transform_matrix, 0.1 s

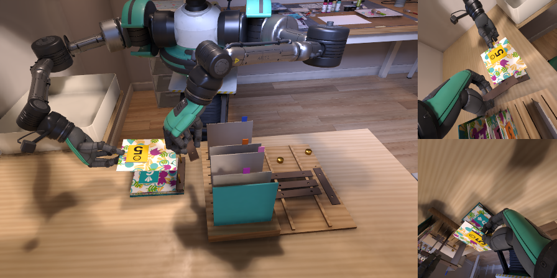R 523 -159 108, -21 97 -16, 9 -14 -99, 0, tips 15 41 123, 23 53 125, 6 53 125, -10 42 56, -22 42 51. L 538 42 169, -6 21 -98, -33 92 21, 18, tips 14 -31 124, 23 -64 125, 6 -63 125, -11 -43 56, -22 -42 51. Base. Camera 990 154 570, -76 -11 -64, -12 99 -3
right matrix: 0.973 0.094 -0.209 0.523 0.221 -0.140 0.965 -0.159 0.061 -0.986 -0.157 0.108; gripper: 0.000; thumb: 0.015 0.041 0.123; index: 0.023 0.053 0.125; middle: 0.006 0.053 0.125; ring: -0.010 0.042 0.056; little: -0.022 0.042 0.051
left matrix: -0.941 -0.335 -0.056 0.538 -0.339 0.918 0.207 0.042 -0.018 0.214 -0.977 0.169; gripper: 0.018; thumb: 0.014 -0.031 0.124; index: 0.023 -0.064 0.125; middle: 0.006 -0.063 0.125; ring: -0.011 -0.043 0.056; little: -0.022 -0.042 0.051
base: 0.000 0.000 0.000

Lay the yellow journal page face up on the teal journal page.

right matrix: 0.987 0.022 -0.158 0.517 0.160 -0.094 0.983 -0.165 0.007 -0.995 -0.097 0.093; thumb: 0.016 0.055 0.118; index: 0.022 0.047 0.122; middle: 0.005 0.045 0.122; little: -0.021 0.041 0.051
left matrix: -0.977 -0.208 -0.044 0.539 -0.212 0.951 0.224 0.038 -0.005 0.228 -0.974 0.130; gripper: 0.003; thumb: 0.015 -0.043 0.121; index: 0.023 -0.059 0.123; middle: 0.006 -0.056 0.122; ring: -0.011 -0.043 0.055
